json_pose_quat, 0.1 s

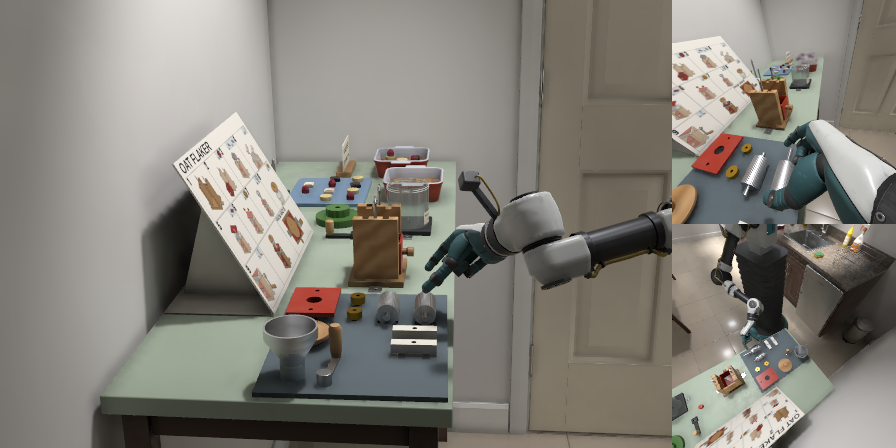R 393 -578 84, 66 -23 -71, -33 -94 0, 49, tips 15 3 125, 15 90 125, 6 43 74, -10 40 66, -22 39 59. Base. Camera 785 665 609, -18 -93 -32, -98 20 -4
{"arm": {"position": [0.393, -0.578, 0.084], "rotation": [0.065, 0.912, -0.156, 0.375], "gripper": 0.049, "thumb": [0.015, 0.003, 0.125], "index": [0.015, 0.090, 0.125], "middle": [0.006, 0.043, 0.074], "ring": [-0.010, 0.040, 0.066], "little": [-0.022, 0.039, 0.059]}, "base": [0.000, 0.000, 0.000]}

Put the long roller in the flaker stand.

{"arm": {"position": [0.398, -0.580, 0.054], "rotation": [0.063, 0.910, -0.150, 0.381], "index": [0.015, 0.091, 0.125], "middle": [0.006, 0.043, 0.073], "little": [-0.022, 0.040, 0.059]}}
